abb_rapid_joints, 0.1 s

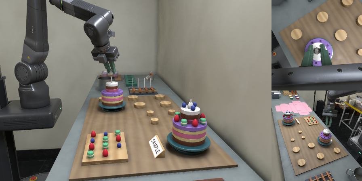R joints 30 22 88 34 72 80, 463 -156 200, 27 46 -85, 86 -51 0, 16. Torso joints 449. Base. Camera 423 -1140 357, 15 96 -25, 99 -16 0
MoveAbsJ [29.7,22.4,88.1,33.9,72.1,79.8], vmax, fine, tool0;
g_MoveTo 15.8;
Set_torso [449.1];
Set_base [0.0,0.0,0.0];

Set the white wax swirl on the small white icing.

MoveAbsJ [29.7,22.8,88.6,34.1,71.3,79.2], vmax, fine, tool0;
g_MoveTo 10.9;
Set_base [0.1,0.2,0.0];
